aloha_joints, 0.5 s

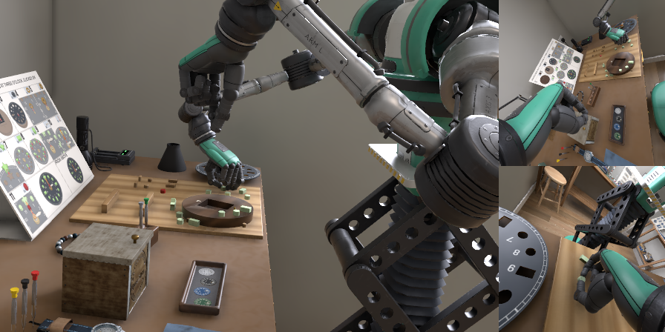R joints 59 54 -78 81 100 -95 -134, 378 -295 788, 1 1 -100, -92 38 0, 3, tips 18 34 106, 18 58 108, 7 45 63, -10 43 56, -22 42 51. L joints 26 58 -1 124 87 -89 -15, 402 234 1062, 0 0 -100, -57 82 0, 0, tips 14 -41 123, 18 -52 126, 6 -44 68, -10 -42 60, -21 -40 54. Torso joints 291. Base. Camera 386 1011 1206, -5 -97 -26, -99 3 10
[0.456, 1.010, -0.025, 2.169, 1.511, -1.557, -0.269, 0.00, 0.014, -0.041, 0.123, 0.018, -0.052, 0.126, 0.006, -0.044, 0.068, -0.010, -0.042, 0.060, -0.021, -0.040, 0.054, 1.029, 0.939, -1.357, 1.408, 1.739, -1.656, -2.333, 0.03, 0.018, 0.034, 0.106, 0.018, 0.058, 0.108, 0.007, 0.045, 0.063, -0.010, 0.043, 0.056, -0.022, 0.042, 0.051, 0.291, 0.000, 0.000, 0.000]

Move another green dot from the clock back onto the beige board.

[0.457, 1.010, -0.026, 2.169, 1.511, -1.557, -0.269, 0.00, 0.015, -0.043, 0.122, 0.019, -0.049, 0.125, 0.006, -0.044, 0.068, -0.010, -0.042, 0.060, -0.021, -0.040, 0.054, 1.029, 0.939, -1.357, 1.408, 1.739, -1.656, -2.333, 0.05, 0.018, 0.032, 0.106, 0.018, 0.059, 0.108, 0.007, 0.045, 0.063, -0.010, 0.043, 0.056, -0.022, 0.042, 0.051, 0.290, 0.000, 0.000, 0.000]
